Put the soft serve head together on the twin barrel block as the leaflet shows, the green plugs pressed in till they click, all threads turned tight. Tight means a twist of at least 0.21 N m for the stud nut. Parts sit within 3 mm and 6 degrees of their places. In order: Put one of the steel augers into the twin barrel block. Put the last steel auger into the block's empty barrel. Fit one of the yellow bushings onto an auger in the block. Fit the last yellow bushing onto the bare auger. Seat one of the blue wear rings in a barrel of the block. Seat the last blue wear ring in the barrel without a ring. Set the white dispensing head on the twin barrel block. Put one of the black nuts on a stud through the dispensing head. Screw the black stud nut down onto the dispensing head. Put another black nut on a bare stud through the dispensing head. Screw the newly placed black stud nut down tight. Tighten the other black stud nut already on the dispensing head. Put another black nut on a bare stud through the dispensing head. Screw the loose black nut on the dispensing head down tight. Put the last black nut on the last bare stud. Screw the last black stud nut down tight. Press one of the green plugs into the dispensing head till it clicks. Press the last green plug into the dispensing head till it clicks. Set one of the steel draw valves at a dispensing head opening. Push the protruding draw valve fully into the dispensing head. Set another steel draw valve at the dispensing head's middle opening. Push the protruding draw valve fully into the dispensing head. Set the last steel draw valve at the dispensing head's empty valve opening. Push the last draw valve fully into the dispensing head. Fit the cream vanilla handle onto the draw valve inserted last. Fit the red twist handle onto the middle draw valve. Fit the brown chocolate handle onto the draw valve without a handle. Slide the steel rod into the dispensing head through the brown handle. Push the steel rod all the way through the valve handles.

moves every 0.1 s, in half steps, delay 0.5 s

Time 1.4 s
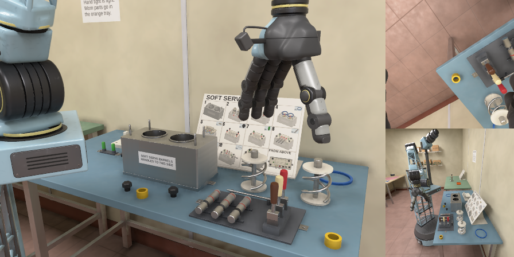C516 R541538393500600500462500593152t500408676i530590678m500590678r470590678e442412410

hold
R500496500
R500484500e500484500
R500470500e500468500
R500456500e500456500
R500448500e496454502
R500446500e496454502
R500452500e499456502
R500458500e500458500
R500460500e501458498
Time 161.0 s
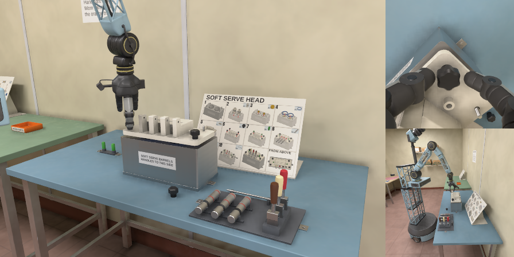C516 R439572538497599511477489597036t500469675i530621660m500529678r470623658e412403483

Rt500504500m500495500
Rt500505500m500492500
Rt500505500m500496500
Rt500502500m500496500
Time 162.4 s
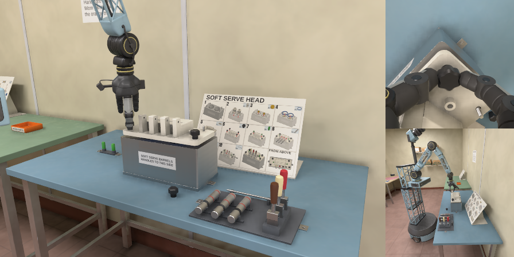C516 R439573538498599511482489598023t500475675i530616665m500521677r470618663e412403483

Ri500498501r500495503
R500498500500502500500t500526489i500498501r500494503
Rt500519493m500471487r500496502
R500498500500504500500t500506498i500501499m500491497r500502499
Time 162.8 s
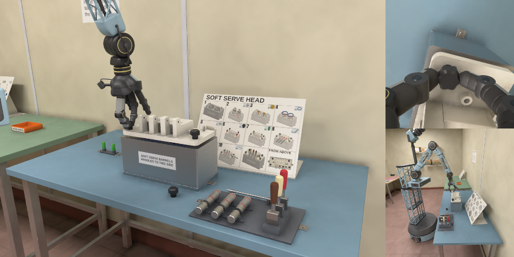C516 R439573538504599511533489594023t500475675i530607671m500521677r470606671e401402489

Rt500499500i500502499m500500501r500505497
Rm500501500
hold
Rt500500499m500500499
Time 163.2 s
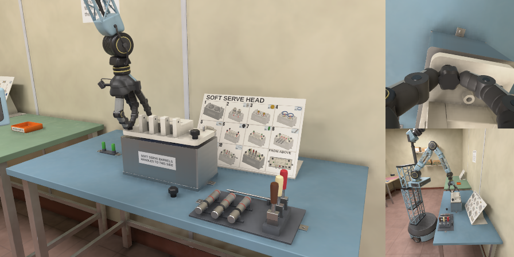C516 R439573538504599511534489593023t500475675i530605672m500521677r470600674e401402489

R500492500t500497499m500502499
R501470498t500492500i500506496m500508500r500507495
R506446494500494500500t500487500i500511492m500512500r500513491e475470468
R518430478500482500500t500487501m500513501r500513491e485460448
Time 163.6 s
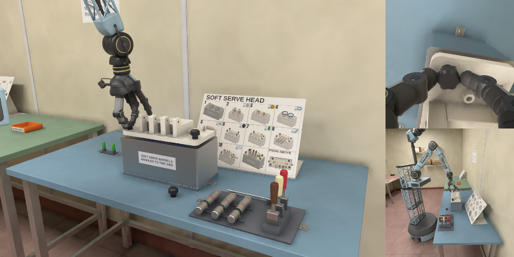C516 R439572538504599511535489593028t500473675i530607671m500524678r470605671e401402489

R533430459499470502500t500492501i500509493r500512491e502460433
R545440443499458502500i500508493r500508494e524466425
R553454434497450501500t500499500i500506494m500502500r500505496
R557472432497448501500i500504496
